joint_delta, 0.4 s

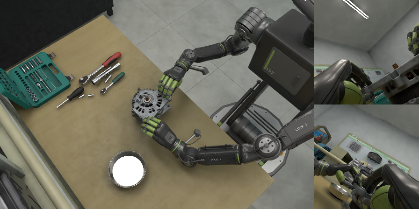R joints -23 14 25 124 102 -33 -74, 416 -281 861, 83 30 -48, 44 18 88, 15, tips 16 33 124, 21 64 125, 4 62 125, -13 58 121, -27 61 110. L joints 63 -10 -95 31 39 52 37, 560 -244 862, 23 -92 -30, -10 29 -95, 10, tips 15 -33 124, 21 -57 125, 4 -58 124, -12 -54 121, -28 -56 109. Torso joints 328. Camera 855 181 1968, -30 -37 -88, -76 65 -1

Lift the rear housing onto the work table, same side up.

R497518497516466501489486t504533484i499482494m501489496r500496499l500500500 L497495506491501513498491t503468485i499517493m501508497l500500500
